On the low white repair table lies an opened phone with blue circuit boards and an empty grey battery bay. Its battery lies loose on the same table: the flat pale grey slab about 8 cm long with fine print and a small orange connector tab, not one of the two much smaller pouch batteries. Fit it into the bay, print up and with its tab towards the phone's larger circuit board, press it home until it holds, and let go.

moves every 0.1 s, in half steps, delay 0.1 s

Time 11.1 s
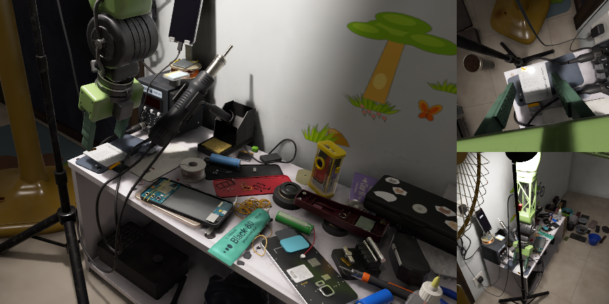C530 R443604424473594521562500578068e455430395

R500526500500500500500
R500512500
hold
R500504500500500500482
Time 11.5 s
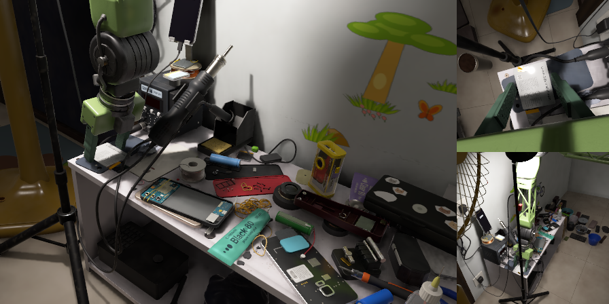C530 R444610424473594521563501578067e456436396

hold
R498502499
hold
hold
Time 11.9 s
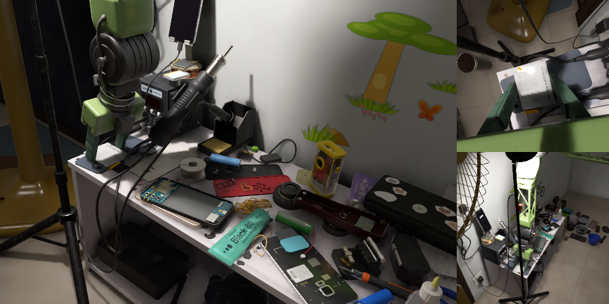C530 R444610424473594521563500578062e456436396

hold
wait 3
R489494494
R480482489
R486460489
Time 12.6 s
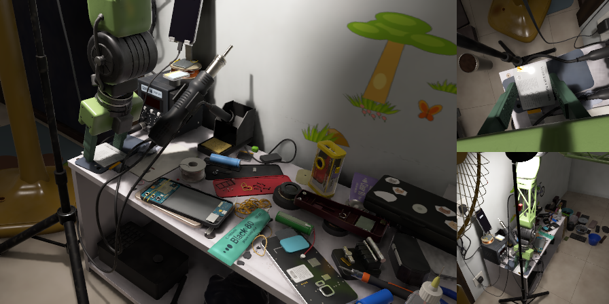C530 R441609422473594521563501578062e454435396

R499438489
R510416485
R515404481
R526404472497496497500
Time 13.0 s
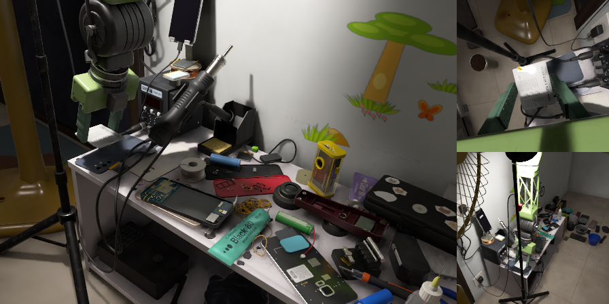C530 R442595420473594521563500578062e455423394

R539416462495492496500
R559440450497490495500
R575466440497490495500
R583486436497488495500
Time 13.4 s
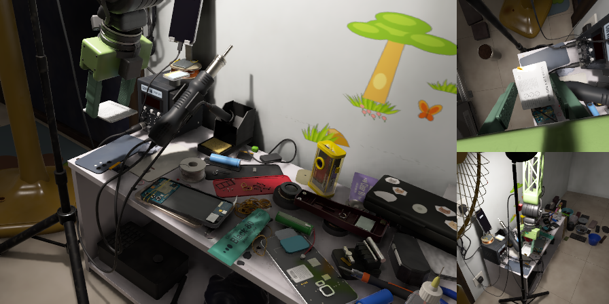C530 R452579411475595518558500581062e461405386

R584496435497488495500
R586502433497488495500
R586504436497488495500
R583516439497490495500
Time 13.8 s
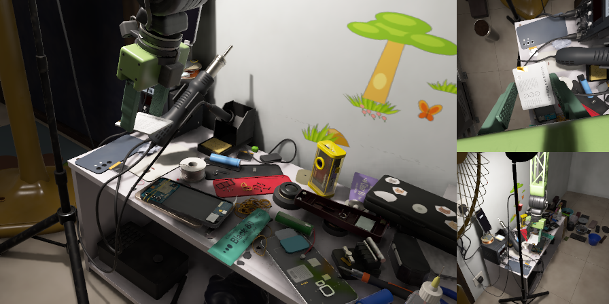C530 R471578396477596514551500586062e477402377

R578534442497492495500
R564560457497494495500
R547578474
R529582487498498499500
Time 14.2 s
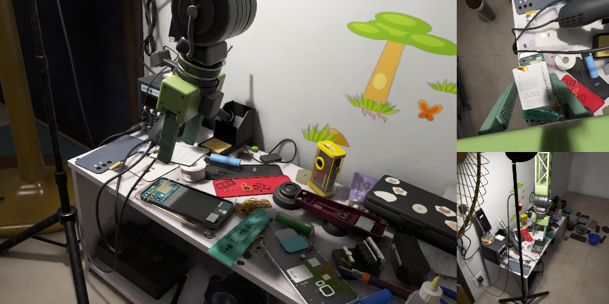C530 R486587386479597511546500589062e492409371

R518570494
R510548500
R506530499
R504512501
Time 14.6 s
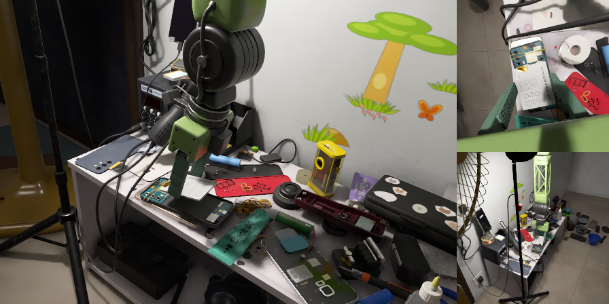C530 R490601384479597510545500589062e498423372

R502506501
R500500500
hold
hold
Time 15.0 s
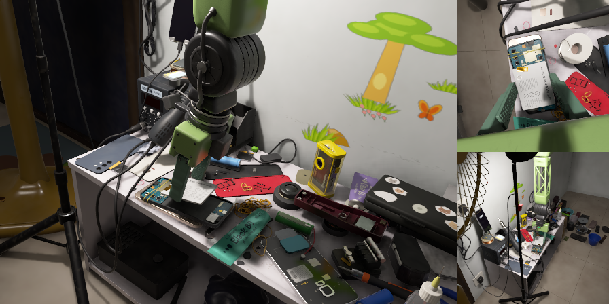C530 R490602384480597510546500589062e499425372

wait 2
R505512497502500501500
R508522494500500503500
R507524495500500503500
R503516500
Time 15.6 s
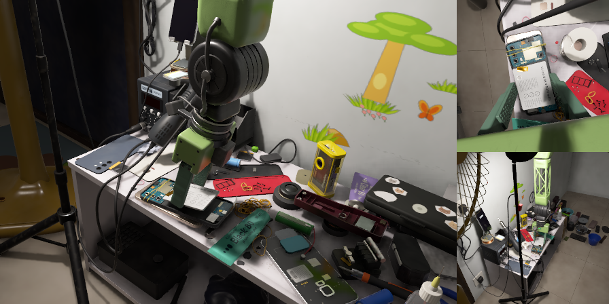C530 R491605384478597510545501589062e500428371

R502510501
R500504500500500500510
R500500500500500500505
hold
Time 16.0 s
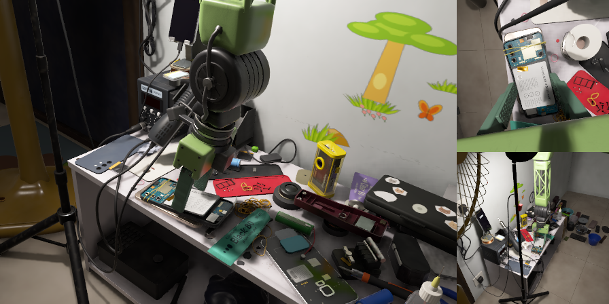C530 R491607384478597510545501589070e501430371

hold
hold
R500496500
R500492500500500500460
R500494500500500500460
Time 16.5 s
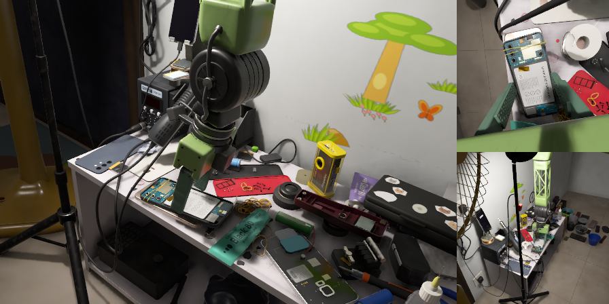C530 R491607384478597510545501589067e501430371

R500500500500500500460
R500502500500500500460
R500500500500500500467
hold
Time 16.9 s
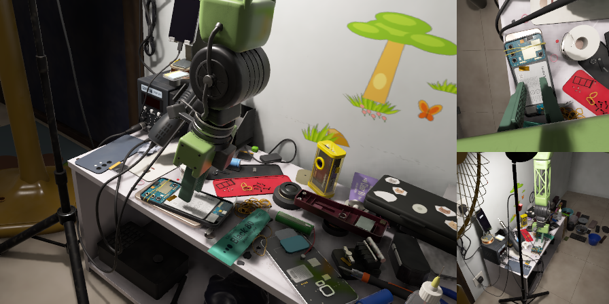C530 R491606384478597511545501589018e501429371

hold
hold
hold
hold
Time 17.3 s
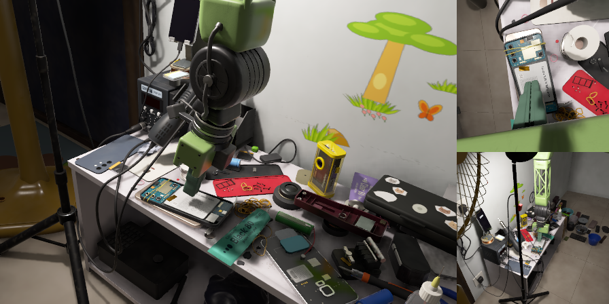C530 R491606384478597510545501589000e501429371

R496512502
R492522504
R492526504
R496522502
R500520500
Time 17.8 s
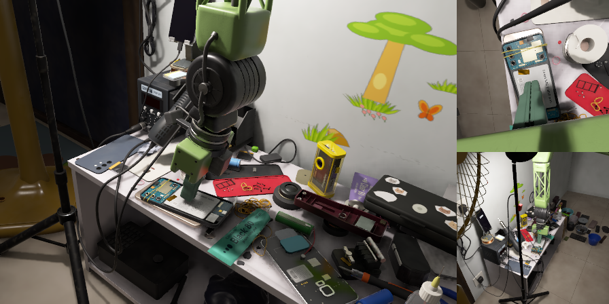C530 R490610384478597510545501589000e500434373

R500520500
R500526500
R500532500
hold
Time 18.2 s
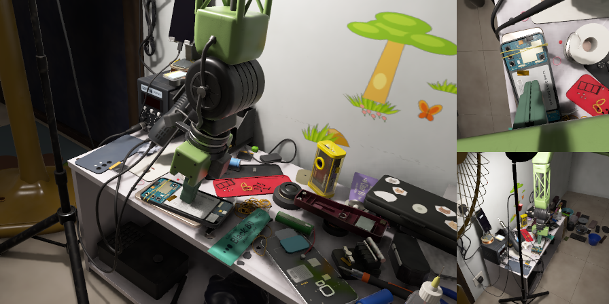C530 R490611384478597511545500589000e500434373

hold
R498518499
R500500500500500500540
R501470498500500500540
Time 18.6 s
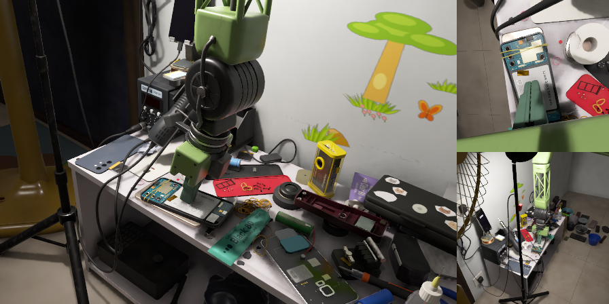C530 R490610384479597510545500589001e500434373

R505436497500500500540
R508414496502500501540
R509414495500500500540
R509424495500498500540
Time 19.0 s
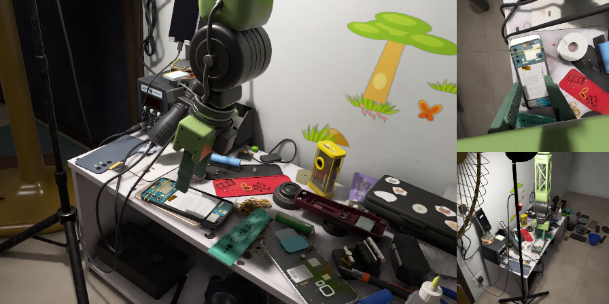C530 R492595383479597511546500589057e500418369

R505438497499498502540
R504460498499500502532
R501476498
R501490498
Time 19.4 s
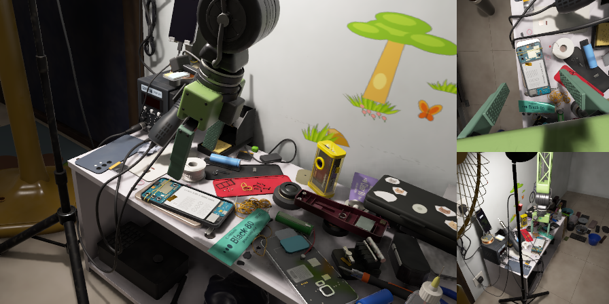C530 R493585383478597511545500589104e499409366

hold
hold
hold
hold
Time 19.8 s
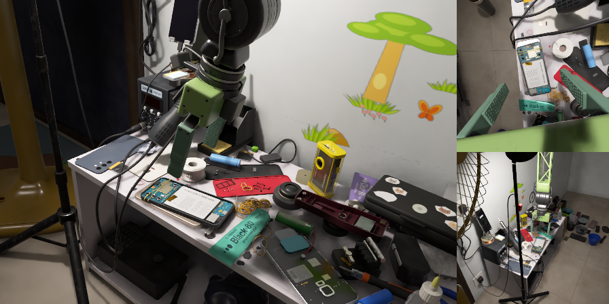C530 R493584383478597510545501589104e499408366

hold
hold
hold
hold
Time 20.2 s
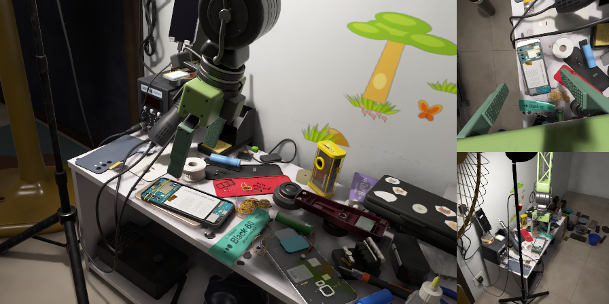C530 R493584383478597510545501589104e499408366

hold
hold
hold
hold
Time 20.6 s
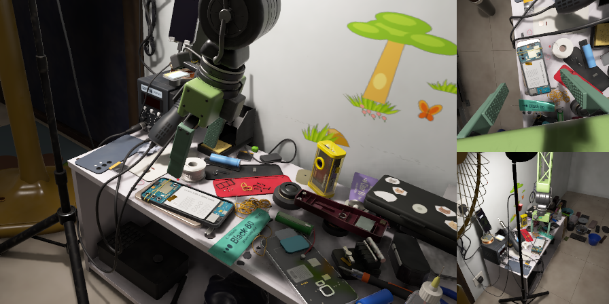C530 R493584383478597510545501589104e499408366

done
